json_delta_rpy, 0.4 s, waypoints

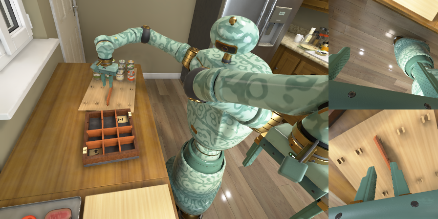R 540 -334 122, 1 0 -100, 85 -53 0, 25. L 348 452 338, 0 0 -100, 0 -100 0, 110. Base. Camera 651 509 649, -39 -68 -63, -91 40 13

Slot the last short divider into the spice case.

{"right": {"position": {"x": -8.3, "y": -53.3, "z": -15.9}, "rotation": {"roll": -0.3, "pitch": 0.2, "yaw": 13.0}}, "base": {"forward": 0.0, "left": 0.1, "turn_left": 0.0}}
